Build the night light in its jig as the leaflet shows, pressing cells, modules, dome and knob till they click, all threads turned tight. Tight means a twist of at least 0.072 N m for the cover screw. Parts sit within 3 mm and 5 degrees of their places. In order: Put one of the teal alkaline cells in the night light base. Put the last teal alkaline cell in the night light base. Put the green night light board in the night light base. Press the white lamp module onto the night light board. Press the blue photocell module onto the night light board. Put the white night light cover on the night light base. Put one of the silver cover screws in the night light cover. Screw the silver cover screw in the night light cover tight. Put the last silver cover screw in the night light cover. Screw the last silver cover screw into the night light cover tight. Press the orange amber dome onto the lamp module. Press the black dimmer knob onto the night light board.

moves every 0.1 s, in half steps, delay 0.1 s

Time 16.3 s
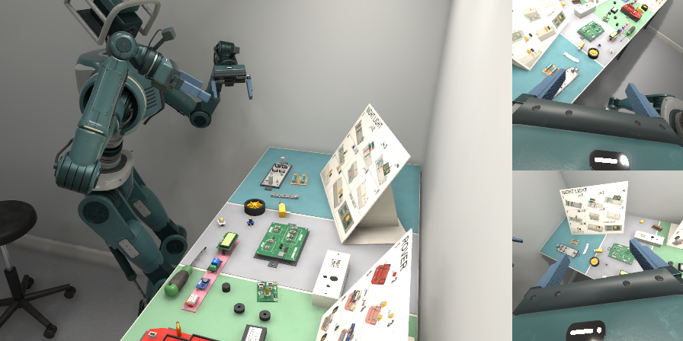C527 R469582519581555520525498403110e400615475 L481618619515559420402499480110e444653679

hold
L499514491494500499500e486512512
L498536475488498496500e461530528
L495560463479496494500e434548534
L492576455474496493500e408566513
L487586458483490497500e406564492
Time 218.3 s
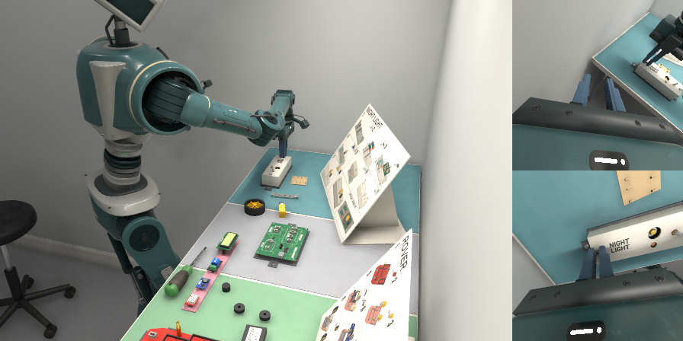C527 R523675622499600500454500411008e504618550 L473653657579558520524500403027e358642647

R502500501500612500500
R502502501500610500500e484516504
R502502501500604500500
R502502501500566500500
R502500501500526500500
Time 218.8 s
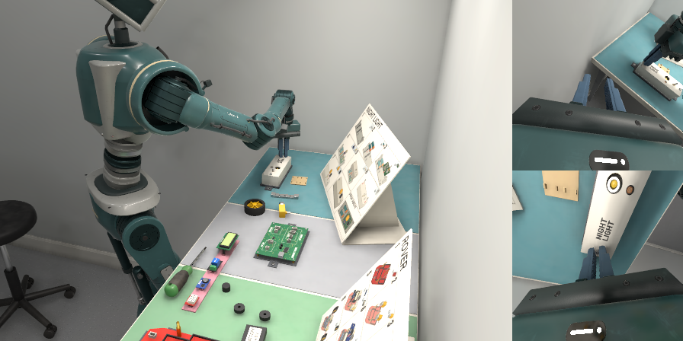C527 R523675622499600500401499488008e501621551 L473653657579558520524500403027e358642647

hold
hold
R502500501500452500510
R502500501501408498508
R502500501502388499500
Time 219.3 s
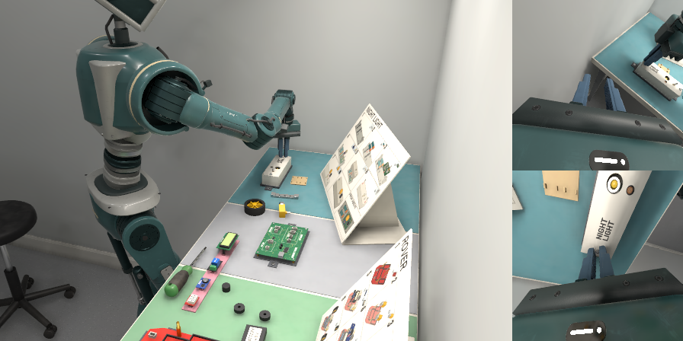C527 R524675622499600500404499471013e501621551 L473653657579558520524500403027e358642647

R498500499500388500500
R498500499500388500500
R499500502500388500500
R500500500500390500500
R500500500502390499500
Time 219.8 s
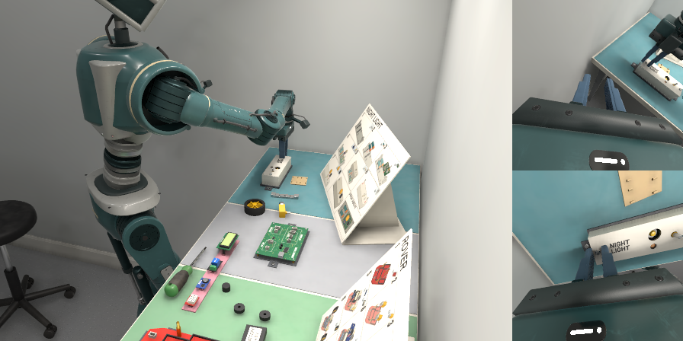C527 R524675623499600499475499403016e504617550 L473653657579558520524500403027e358642647

R500500500502390499500
R500500500500388500500
R500500500500388500500e502494501
R500500500500388500500
R498500499500390500500
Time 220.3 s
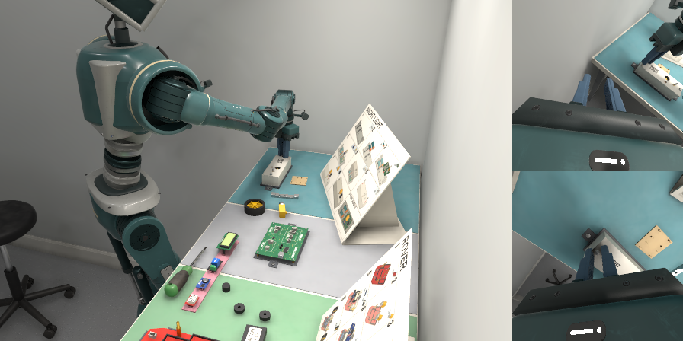C527 R524675622499600500570500428016e506614550 L473653658579558520524500403027e358642646

R500500500501390498500
R500500500502388499500
R502500501502388501500
R500500500500388500500
R500500500500390500500
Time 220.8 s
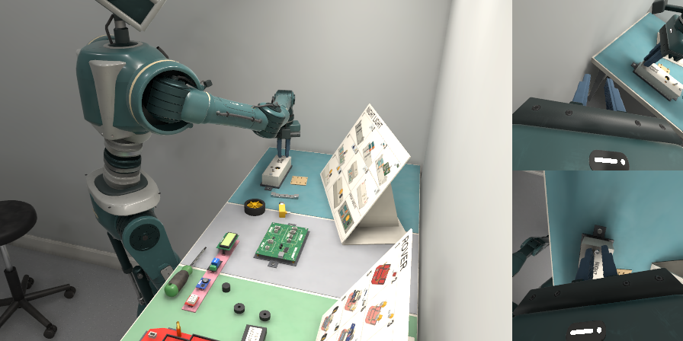C527 R524675622499600500598501522016e508612549 L473653657579558520524500403027e358642646

R500500500500390500500
R500500500500388500500
R500498500501388498500
R500498500502388499500
R500500500502388501500e502498499
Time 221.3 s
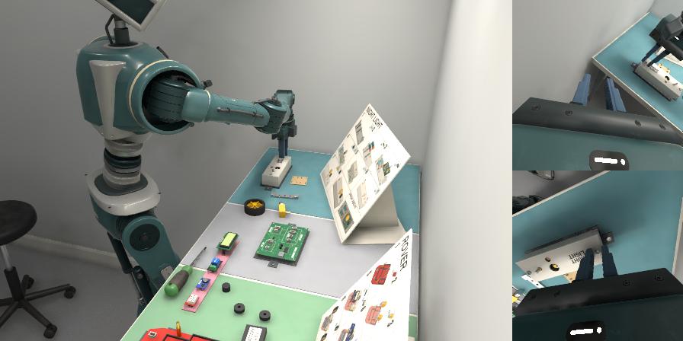C527 R524675622500600500532500595016e509609550 L473653657579558520524500403027e358642646

R500500500500390500500
R500500500500388500500
R500500500500388500500
R500500500501388498500
R499500502501396498500
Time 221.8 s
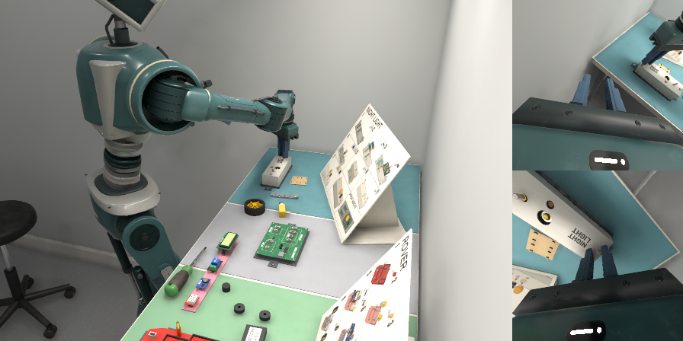C527 R524675622499600500436500577016e509607550 L473653657579558520524500403027e358642646

R500500500500434500500
hold
hold
R500500500500500500500
hold
R500500500500508500484
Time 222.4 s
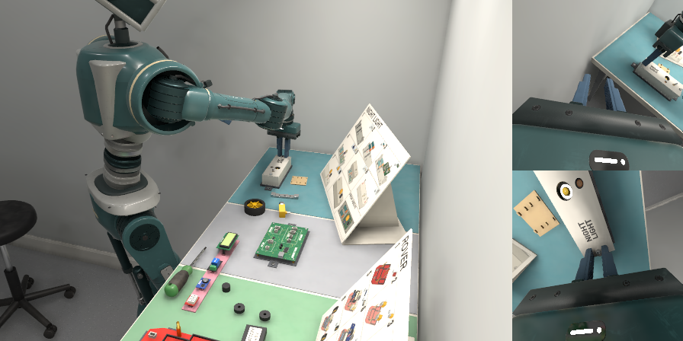C527 R524675623499600500411499546016e510606550 L473653657579558520524500403027e358642646

R500500500500546500500
R500500500500586500500
R501500498500608500500
R501500498499610502500e496516499
R500502500499612502500
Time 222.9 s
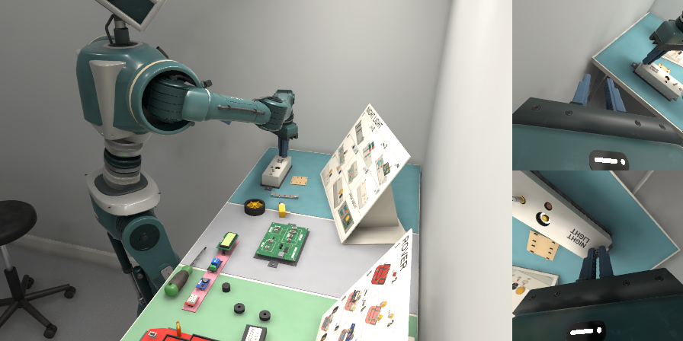C527 R524675623500600500455500589007e510607550 L473653658579558520524500403027e358642646

R500502500500612500500
R500502500500612500500
R500500500499610502500
R502500501499610502500
R502500501500612500500
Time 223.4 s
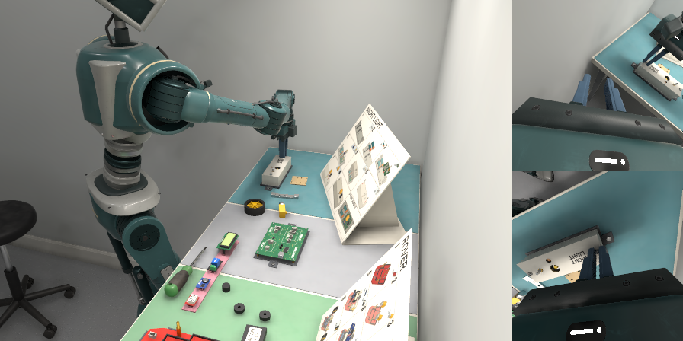C527 R523675622499600500553500585007e509610549 L473653657579558520524500403027e358642646

R500502500500612500500
R500502500500612500500
R502502501499610502500
R502500501499610502500
R502502501498612499500e491514503
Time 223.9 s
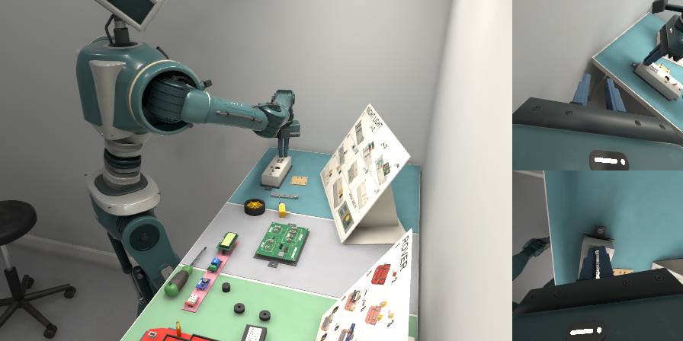C527 R523675622499600500600501500007e508612549 L473653657579558520524500403027e358642647

R502502501498612499500
R502502501500612500500
R502502501500612500500
R502502501500612500500
R502502501500612500500
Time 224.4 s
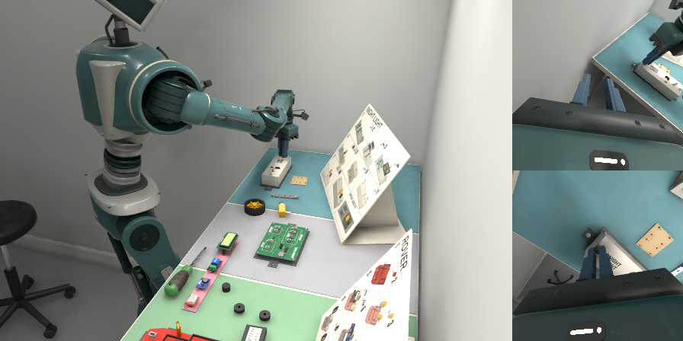C527 R523675622499600500551500414007e506615550 L473653657579558520524500403027e358642647

R502502501500610500500
R502502501500612500500
R502502501499612502500e489516503
R502502501499612502500
R502502501500612500500
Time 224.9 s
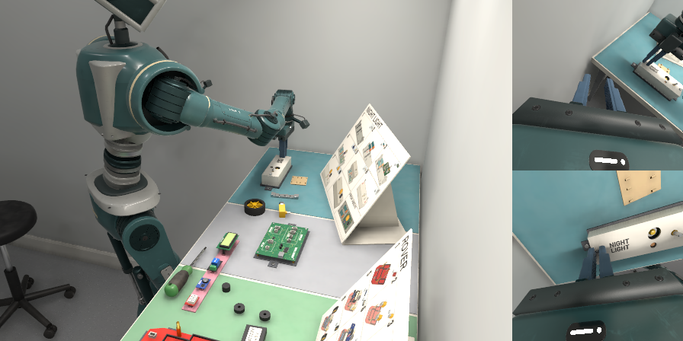C527 R524675622499600500454500411008e504618550 L473653657579558520524500403027e358642647

R500502500500612500500
R499502502500612500500
R499502504500604500500
R501502502500566500500
R501502502502526501500
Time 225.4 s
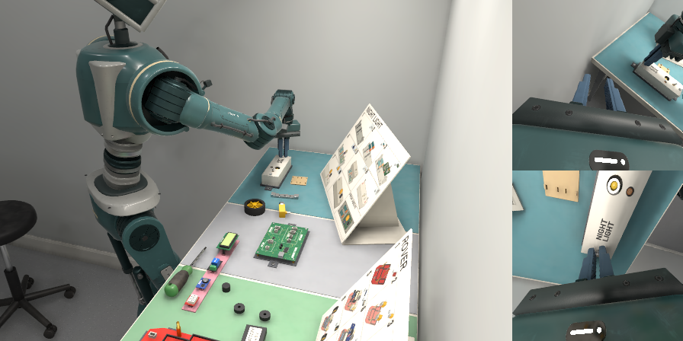C527 R523675622500600499401500487008e502621551 L473653657579558520524500403027e358642647

hold
hold
R501502502500458500510
R501502502500414500508
R502502501501396498500
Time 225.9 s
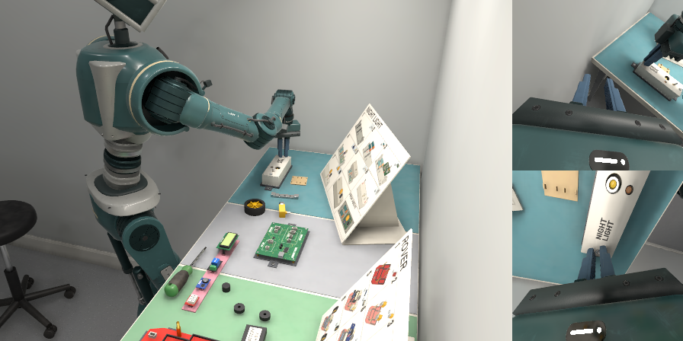C527 R523675623499600500404499473014e502621551 L473653657579558520524500403027e358642647

R500502500502396499500
R499502502502396501500e504494499
R502502501500396500500
R501502498501396498500
R502502499501396498500
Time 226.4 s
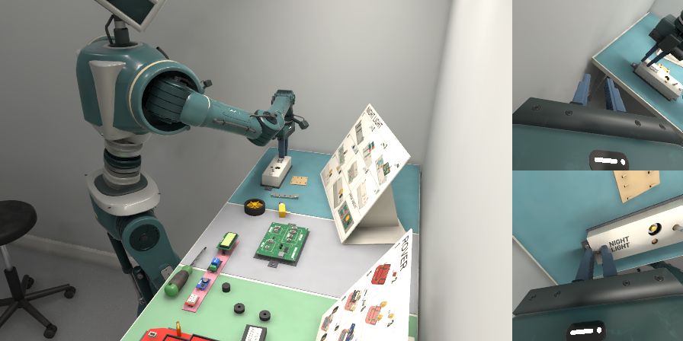C527 R523675623499600500467500406016e504618550 L473653658579558520524500403027e358642647

R502502499501396498500
R502502501500396500500
R502502501500396500500
R501502502502396501500
R499504502502396501500
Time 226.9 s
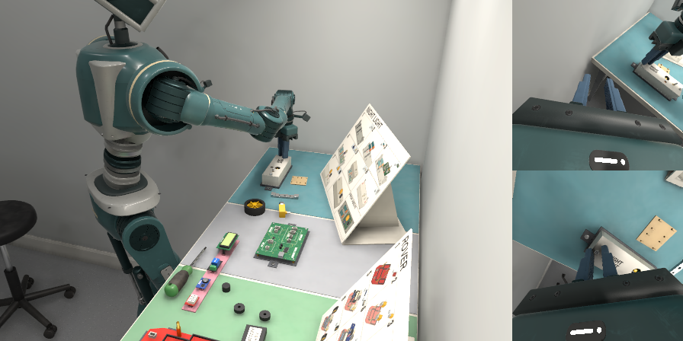C527 R524675622499600500558500419016e506615550 L473653657579558520524500403027e358642647

R499504502501396498500
R499504502502396499500
R499504504502402501500
R500504500500438500500
R501504502500476500500
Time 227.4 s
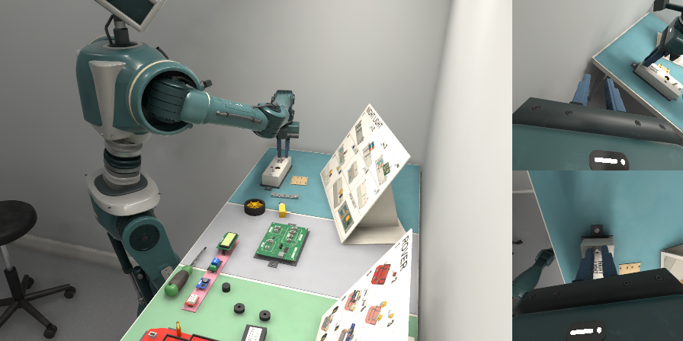C527 R523675622500600500600500495015e508612549 L473653657579558520524500403027e358642647

hold
hold
R501504502502546501485e496512501
R501504502502592501500
R498504499499612502500
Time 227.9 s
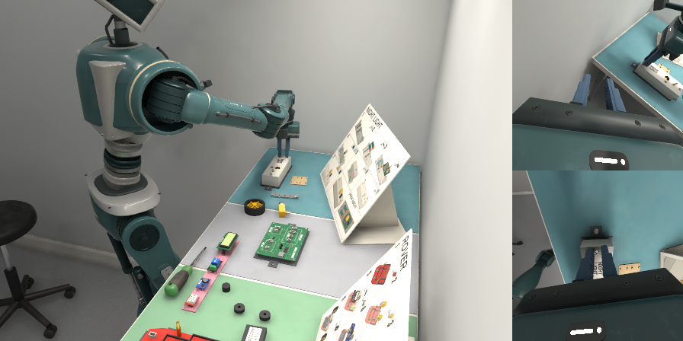C527 R524675623500600500598500478011e507612550 L473653658579558520524500403027e358642647

R501504498499614502500
R501504498499616502500
R501502498499616502500
R501502498498616501500
R500502500498614501500e484518504
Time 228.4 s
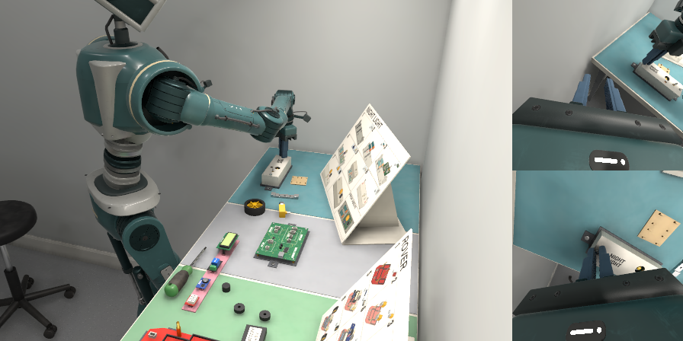C527 R524675623499600500532501405008e506615549 L473653658579558520524500403027e358642647

R500502500500614500500
R500502500500612500500
R500502500499612502500
R502502501499614502500
R502502501500614500500
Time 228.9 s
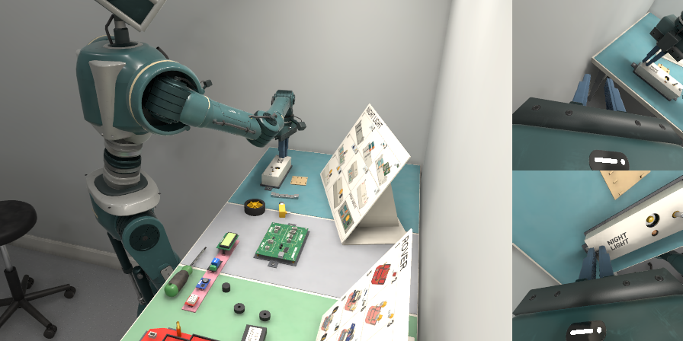C527 R523675622499600500435499424008e503619550 L473653657579558520524500403027e358642647

R502502501500606500500
R501502502500566500500
R501502502500526500500
hold
hold
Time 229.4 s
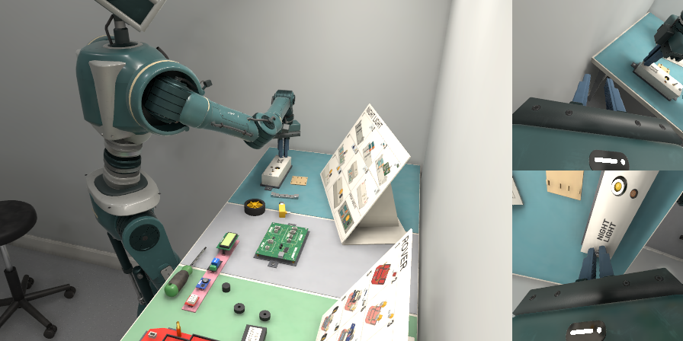C527 R523675622499600499403499475008e502620551 L473653657579558520524500403027e358642647

R500500500500500500500
hold
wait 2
R501500502502456501510
R501502502502416499508
R501502502502398499500
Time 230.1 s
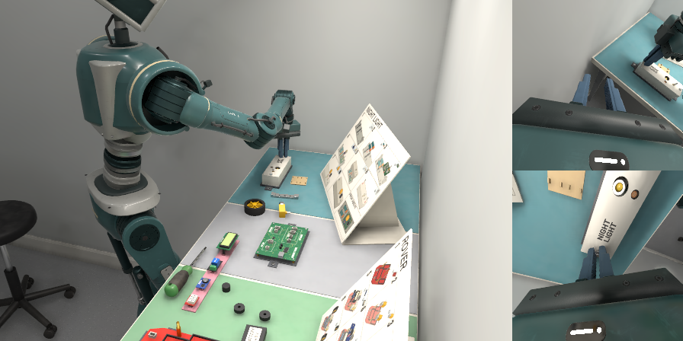C527 R523675622499600500407499464008e502620551 L473653657579558520524500403027e358642647

R502502501501396498500
R500502500500396500500
R500502500500398500500
R500502500501398498500
R502502499502398499500
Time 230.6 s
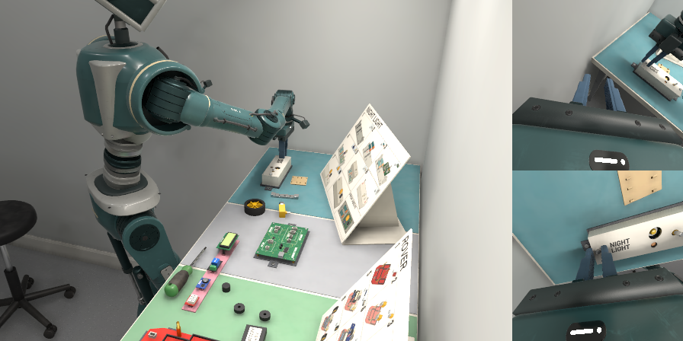C527 R523675623499600500473499404016e505617550 L473653658579558520524500403027e358642647

R502502499500398500500
R504502501500398500500
R501500502502398499500
R499500502502398499500
R499500502500398500500e500496500
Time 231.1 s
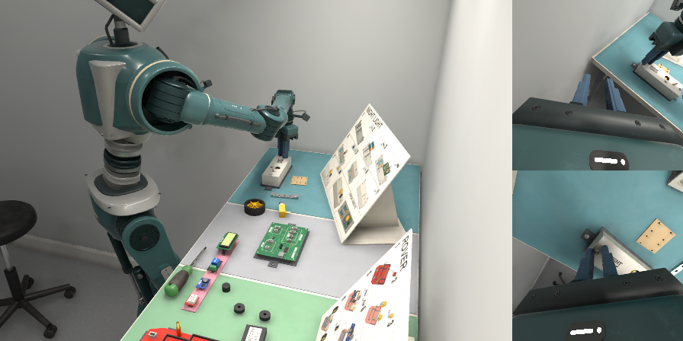C527 R524675622499600500562500421016e507614549 L473653657579558520524500403027e358642647

R502500501500398500500
R500502500500398500500
R500500500502404501500
R500500500502438501500
hold
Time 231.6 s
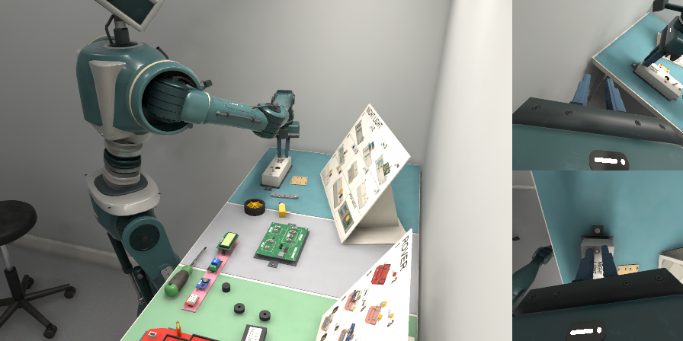C527 R523675622499600500600501501016e508612549 L473653657579558520524500403027e358642647

hold
hold
R500500500500500500484
hold
hold
hold
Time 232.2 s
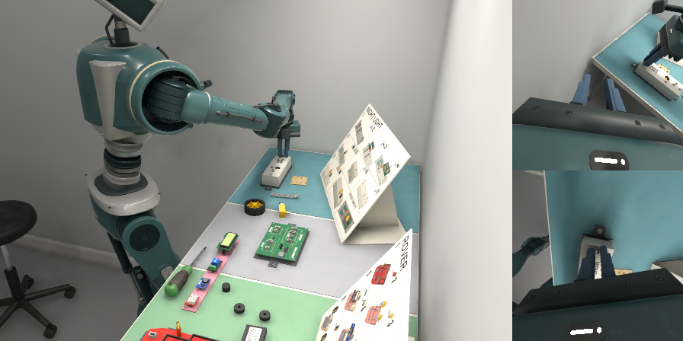C527 R523675622499600500599501512009e508612549 L473653657579558520524500403027e358642647

hold
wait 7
R500500500500512500500
R500500500498534499500
R502500501498550499500
R500500500500492500500
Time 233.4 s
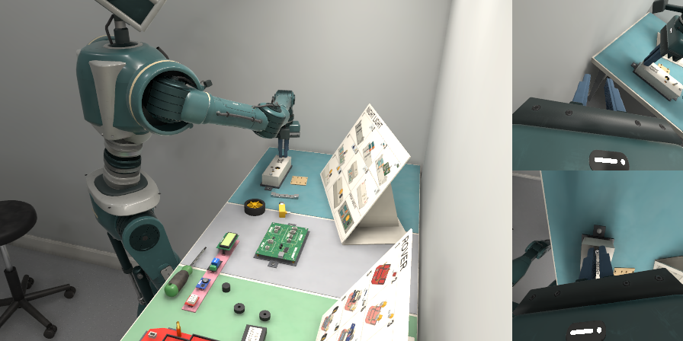C527 R523675622499600500600501501008e508612549 L473653657579558520524500403027e358642647

hold
hold
hold
hold
R500500500500546500500
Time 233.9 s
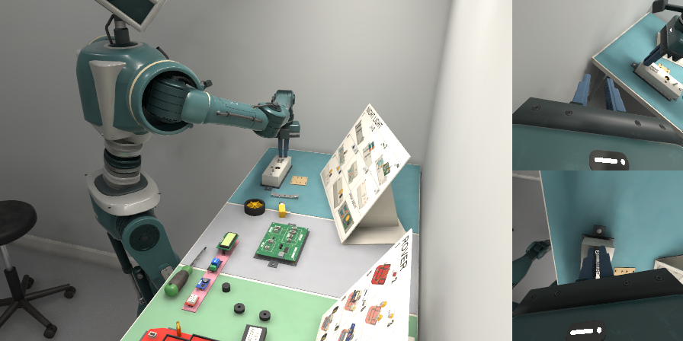C527 R523675622499600500600501504008e508612549 L473653658579558520524500403027e358642647

R500500500500592500500
R500500500499612502500
R500502500499614502500
R502502501498614499500
R502502499498614499500
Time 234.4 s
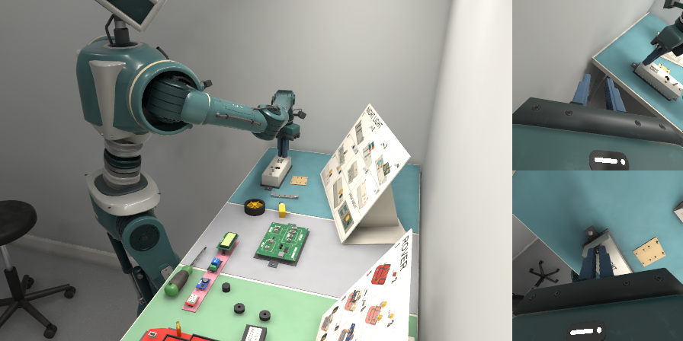C527 R523675622499600500570501429008e507613549 L473653658579558520524500403027e358642647

R502502499499614502500e491518502
R501502498499614502500
R501502498498614501500
R500502500498614501500
R500502500498614501500
